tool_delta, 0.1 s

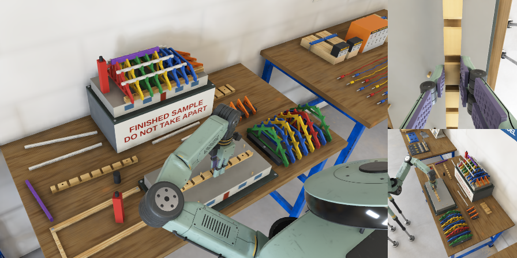R 147 936 805, -1 100 1, 58 1 -82, 19. Base. Camera 1062, 5 68 73, 100 -7 0

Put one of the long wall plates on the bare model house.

R509540508499500500490
